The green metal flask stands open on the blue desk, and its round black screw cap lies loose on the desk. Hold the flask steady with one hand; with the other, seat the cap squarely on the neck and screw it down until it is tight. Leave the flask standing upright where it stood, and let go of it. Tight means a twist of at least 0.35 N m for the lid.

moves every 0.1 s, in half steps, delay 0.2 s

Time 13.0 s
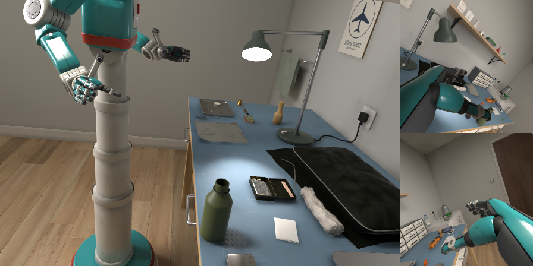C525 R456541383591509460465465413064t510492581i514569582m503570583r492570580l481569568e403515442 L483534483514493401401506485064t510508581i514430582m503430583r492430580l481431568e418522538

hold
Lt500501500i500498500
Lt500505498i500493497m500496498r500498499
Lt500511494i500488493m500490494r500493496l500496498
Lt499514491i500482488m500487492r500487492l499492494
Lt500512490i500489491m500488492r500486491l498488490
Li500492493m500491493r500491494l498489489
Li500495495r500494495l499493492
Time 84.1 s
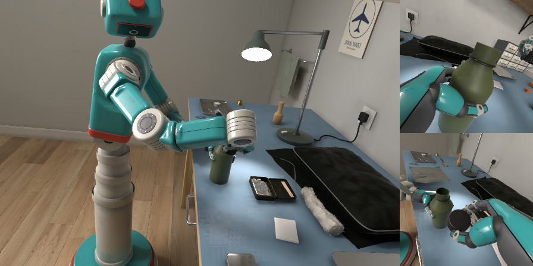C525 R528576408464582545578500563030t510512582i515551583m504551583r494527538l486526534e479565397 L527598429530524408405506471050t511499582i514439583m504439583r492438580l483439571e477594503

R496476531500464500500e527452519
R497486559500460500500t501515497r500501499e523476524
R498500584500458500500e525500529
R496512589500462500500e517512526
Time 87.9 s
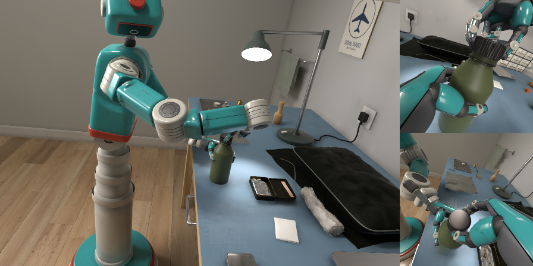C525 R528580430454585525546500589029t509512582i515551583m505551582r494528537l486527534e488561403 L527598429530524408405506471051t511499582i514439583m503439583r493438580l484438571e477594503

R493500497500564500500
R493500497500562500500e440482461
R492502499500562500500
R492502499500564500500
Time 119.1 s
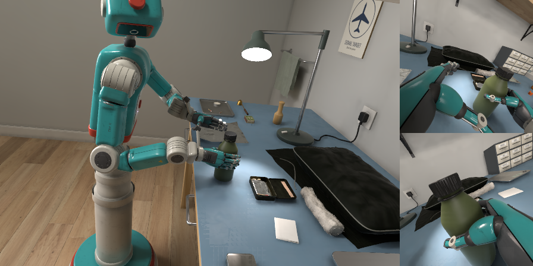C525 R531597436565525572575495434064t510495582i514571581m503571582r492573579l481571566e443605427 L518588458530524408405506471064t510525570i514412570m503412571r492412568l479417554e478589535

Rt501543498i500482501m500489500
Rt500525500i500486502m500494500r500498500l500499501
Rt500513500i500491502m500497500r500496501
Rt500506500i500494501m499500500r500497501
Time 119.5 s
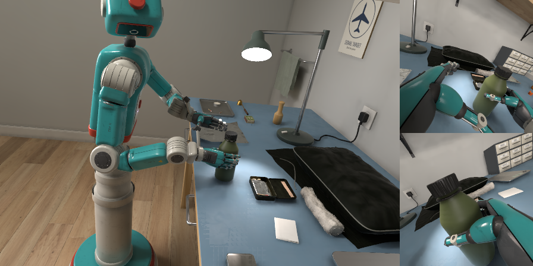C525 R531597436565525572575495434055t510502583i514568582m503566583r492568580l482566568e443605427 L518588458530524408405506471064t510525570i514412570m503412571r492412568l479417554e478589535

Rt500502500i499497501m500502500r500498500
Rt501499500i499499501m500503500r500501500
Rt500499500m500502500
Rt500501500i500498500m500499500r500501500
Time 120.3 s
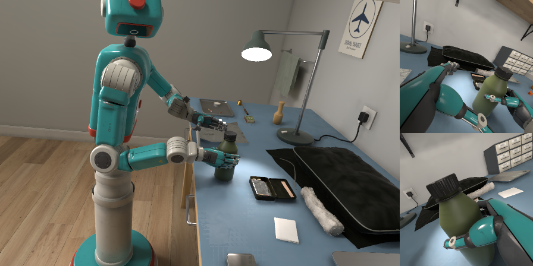C525 R531597436565525572575495434059t510499583i514569582m503565583r492566581l482565570e443605427 L518588458530524408405506471064t510525570i514412570m503412571r492412568l479417554e478589535

Rt504549482i500470501m500486499r501491501
Rt504548480i499470500m500484498l500498501
Rr500490501
Rt504547481
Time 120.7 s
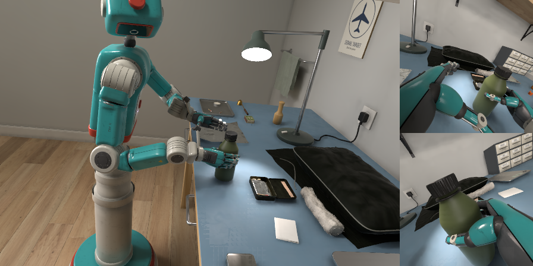C525 R531597436565525572575495434053t510503583i514566583m503564583r492566580l482564570e443605427 L518588458530524408405506471064t510525570i514412570m503412571r492412568l479417554e478589535

Rl500497501
hold
hold
R497488501t502547481l501501500
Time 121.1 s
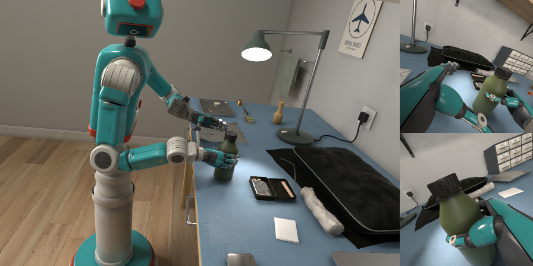C525 R531597436565525572575495434051t511504582i513565583m503563583r491564581l481562571e443605427 L518588458530524408405506471064t510525570i514412570m503412571r492412568l479417554e478589535

R496476498
R496466490501502498500e511498489
R494462478501504498500i501473500r501492500l500498501e509496482
R491474453500510500500
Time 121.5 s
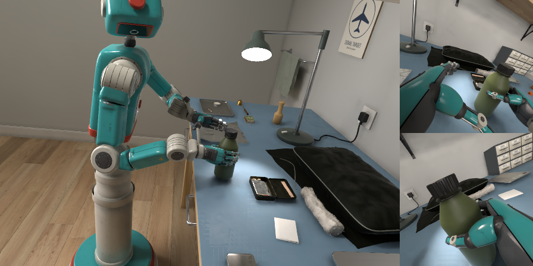C525 R531594435565524572575495434052t510502583i513565583m502563583r491564581l482564570e444605427 L518588458530524408405506471064t510525570i514412570m503412571r492412568l479417554e478589535

R487488430500514500500
R483498420501516498500
R484500418503518499500
R484500418502518501500r501491501
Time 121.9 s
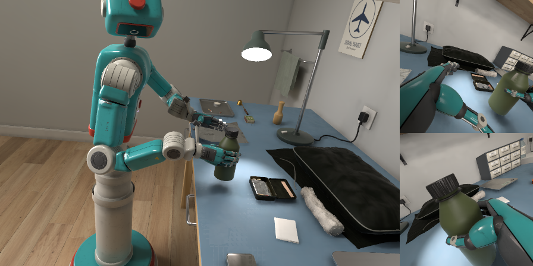C525 R529589423570524567570494429052t510502582i514565583m503563583r491564580l482564570e443603422 L518588458530524408405506471064t510525570i514412570m503412571r492412568l479417554e478589535

R484498418500516500500
R484498418501516498500
R486498419501518498500
R486500419500518500500
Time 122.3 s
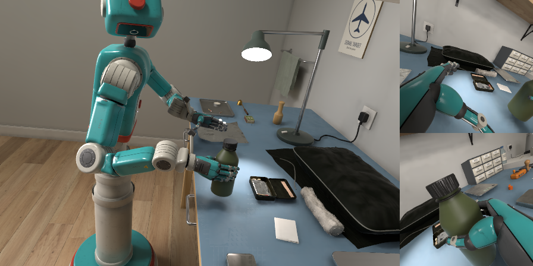C525 R526590403579523557559495420052t510502582i514565583m503563583r492564580l482564570e438599413 L518588458530524408405506471064t510525570i514412570m503412571r492412568l479417554e478589535

R486500419502518501500
R483498420503516499500
R484500422501516498500
R487508432500516500500
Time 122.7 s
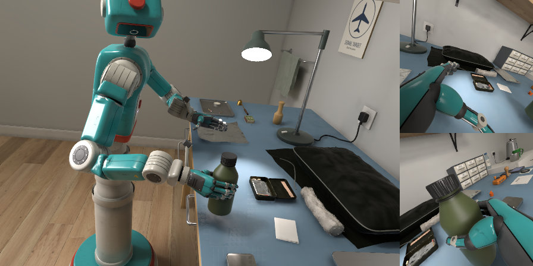C525 R524590387585522548550496413052t510502582i514565583m503563583r492564580l482564570e438596409 L518588458530524408405506471064t510525570i514412570m503412571r492412568l479417554e478589535

R489518448500514500500
R492522473500510500500t505549481i499474501l499498501
R496522494
R499514502500502500500
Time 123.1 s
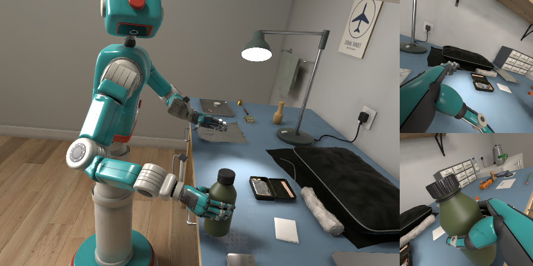C525 R521593373590522539540496409052t510502582i514565583m503563583r492564580l482564570e438593405 L518588458530524408405506471064t510525570i514412570m503412571r492412568l479417554e478589535

hold
hold
hold
R497502503501500498500
R496504505503500497500
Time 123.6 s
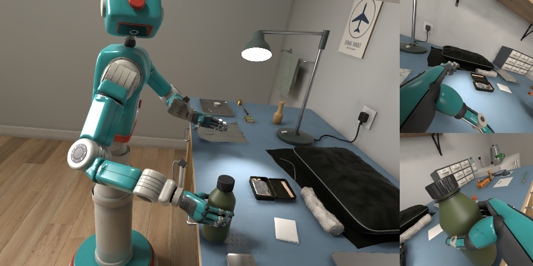C525 R522595373590522537539497408053t510501582i513566583m503562583r492564581l481563571e438593405 L518588458530524408405506471064t510525570i514412570m503412571r492412568l479417554e478589535

R496506505503500497500
R498508504
R499508502501500498500
R497506501t503540490i500480502m500490500r500494500l500499500
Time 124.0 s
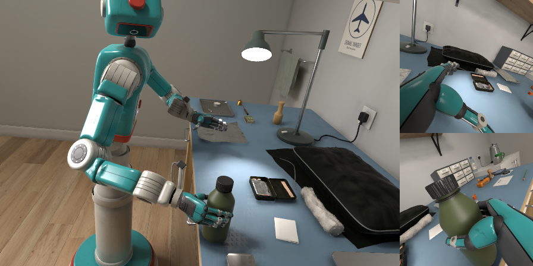C525 R521596373591520538539498408053t510501582i513566583m503562583r492564581l481563571e438594406 L518588458530524408405506471064t510525570i514412570m503412571r492412568l479417554e478589535

Rt499515500i500493501m500497500r500498500
R499500502t499499500i499501500m500501500r500501500l500501499
Rt498497500i499503499m499503500r500503500l500502499
R498498504l499502499
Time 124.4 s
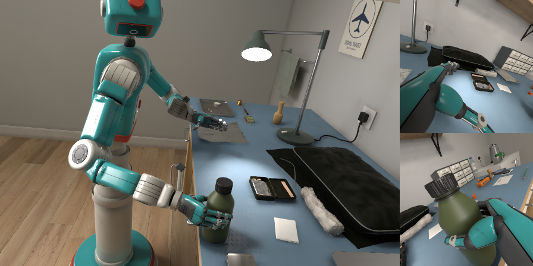C525 R521597373591519538539497408054t512501582i514566583m503563583r492564580l482563571e438594406 L518588458530524408405506471064t510525570i514412570m503412571r492412568l479417554e478589535

R497496503t499498500i499502499m500504500r500504500l499504498
Rt499489497i500512493m500510497r500511496l499510494
Rt499488495i500514490m500508497r500507497l499511493
Rt500492496i501511492r500504498l499507495
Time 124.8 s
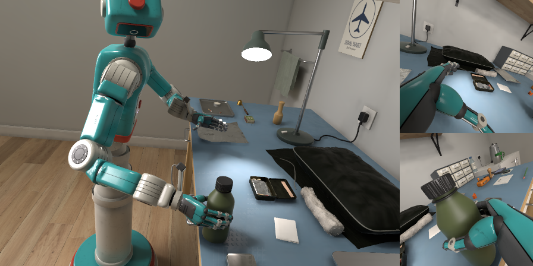C525 R521597373591519538539498408062t511496582i513569582m502566584r492567581l482563570e438594406 L518588458530524408405506471064t510525570i514412570m503412571r492412568l479417554e478589535

Rt500499499i500500499
R499498502t500501500i500499500m500505497r500504497l500506495
Rt500496497i500499501m500507496r500506496
hold
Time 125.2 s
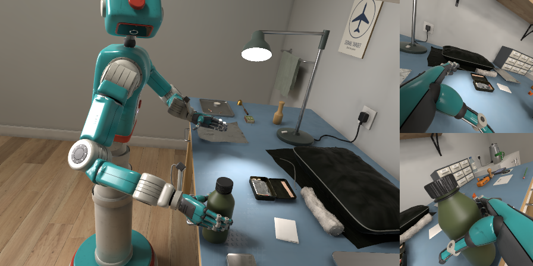C525 R521597373591519538539498408064t510486579i514580575m502574580r492575578l482571566e438594406 L518588458530524408405506471064t510525570i514412570m503412571r492412568l479417554e478589535

hold
R496496500t500498498i500501499m500502498r500503499l499503498
R486494497r500502499
R475492492t500497498i500503498m500503498r500503498l499503497
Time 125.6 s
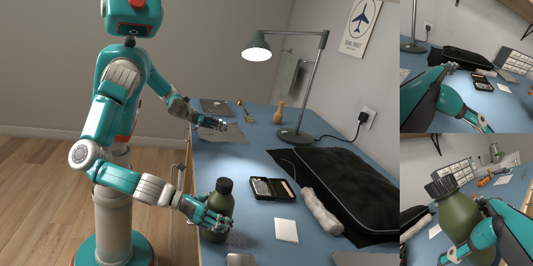C525 R521597373591519538539498408064t510481575i514580575m502581577r492580574l482576562e438594406 L518588458530524408405506471064t510525570i514412570m503412571r492412568l479417554e478589535

R462490487l499503496
R455488484t500497497i500504497m500503497r500503497l499504496
R447486481t500498498
R440482478t500498498i500503498m500503498r500503498l499503497
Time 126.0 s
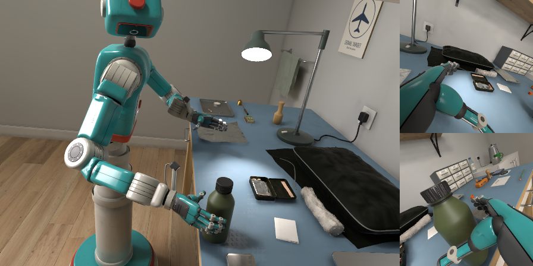C525 R517596371591519538539498408064t510479573i514583574m502583575r492583572l481579559e435594406 L518588458530524408405506471064t510525570i514412570m503412571r492412568l479417554e478589535

R433476475m500502499
R429472473t500498498i500502498m500502498r500502498l500501498
R434474476i500501499
R449480482r500501499
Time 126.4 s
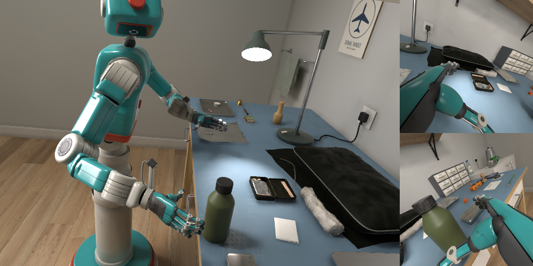C525 R504592366591519538539498408064t510476571i514586571m502587572r492587570l480583555e429592408 L518588458530524408405506471064t510525570i514412570m503412571r492412568l479417554e478589535

R471488491
hold
R497498501
hold
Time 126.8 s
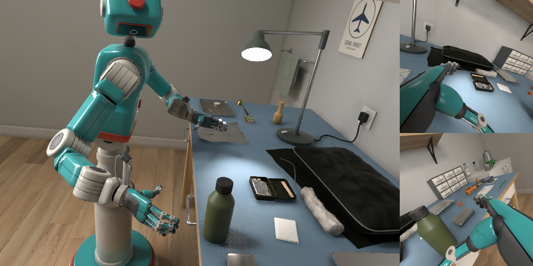C525 R494588362591519538539498408064t510475570i514587570m502588570r492588568l480582556e424590408 L518588458530524408405506471064t510525570i514412570m503412571r492412568l479417554e478589535

hold
hold
hold
hold
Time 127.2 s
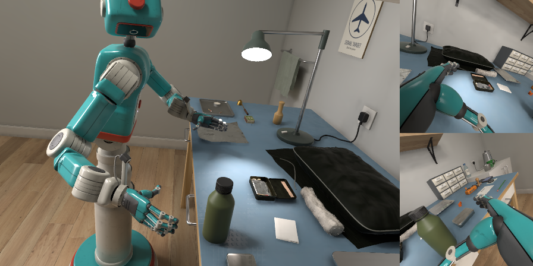C525 R494588362591519538539498408064t510475570i514587570m502588570r492588568l480582555e424590408 L518588458530524408405506471064t510525570i514412570m503412571r492412568l479417554e478589535

hold
hold
hold
hold
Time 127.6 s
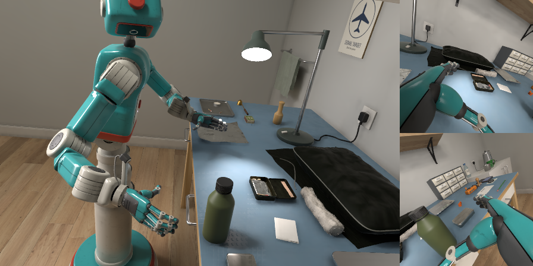C525 R494588362591519538539498408064t510475570i514587570m502588570r492588568l480583555e424590408 L518588458530524408405506471064t510525570i514412570m503412571r492412568l479417554e478589535

done
